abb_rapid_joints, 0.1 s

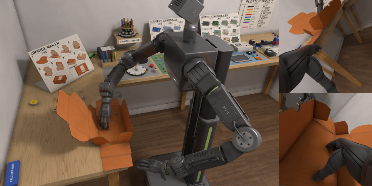R joints 48 32 -73 93 69 -49 -23, 472 -24 862, 1 1 -100, 27 96 1, 81, tips 12 -9 103, 18 89 104, 4 93 103, -10 93 100, -24 91 84. L joints -43 63 -5 109 122 -15 -86, 301 313 800, 18 -17 -97, -72 65 -25, 81, tips 13 31 89, 18 -110 90, 4 -111 91, -11 -111 88, -26 -104 71. Torso joints 799. Base. Camera 522 986 1769, -19 -80 -57, -98 22 1
T_ROB_R: MoveAbsJ [48.0,32.4,-73.0,93.0,68.5,-49.0,-22.8], vmax, fine, tool0;
T_ROB_R: g_MoveTo 80.6;
T_ROB_R: Set_thumb [11.9,-9.3,103.0];
T_ROB_R: Set_index [17.6,89.1,103.8];
T_ROB_R: Set_middle [3.7,92.5,102.9];
T_ROB_R: Set_ring [-10.3,92.8,100.3];
T_ROB_R: Set_little [-23.7,90.7,83.9];
T_ROB_L: MoveAbsJ [-43.3,62.8,-4.6,108.7,121.5,-14.8,-85.9], vmax, fine, tool0;
T_ROB_L: g_MoveTo 80.6;
T_ROB_L: Set_thumb [12.7,31.2,89.1];
T_ROB_L: Set_index [17.9,-110.0,89.7];
T_ROB_L: Set_middle [3.6,-110.7,90.5];
T_ROB_L: Set_ring [-10.9,-110.8,88.0];
T_ROB_L: Set_little [-25.5,-104.5,70.7];
Set_torso [798.9];
Set_base [0.0,0.0,0.0];

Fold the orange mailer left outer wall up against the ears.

T_ROB_R: MoveAbsJ [47.6,32.1,-73.3,92.0,68.7,-48.7,-23.5], vmax, fine, tool0;
T_ROB_R: Set_thumb [12.8,-11.0,103.1];
T_ROB_R: Set_index [17.5,90.2,103.5];
T_ROB_R: Set_middle [3.5,91.7,103.9];
T_ROB_R: Set_ring [-10.3,92.6,100.3];
T_ROB_R: Set_little [-23.9,91.2,83.5];
T_ROB_L: MoveAbsJ [-36.0,59.2,-6.8,104.6,121.5,-19.5,-87.1], vmax, fine, tool0;
T_ROB_L: Set_thumb [12.7,27.2,93.1];
T_ROB_L: Set_index [17.9,-105.0,93.7];
T_ROB_L: Set_middle [3.6,-105.7,94.5];
T_ROB_L: Set_ring [-10.9,-105.8,91.9];
T_ROB_L: Set_little [-23.5,-99.5,75.7];
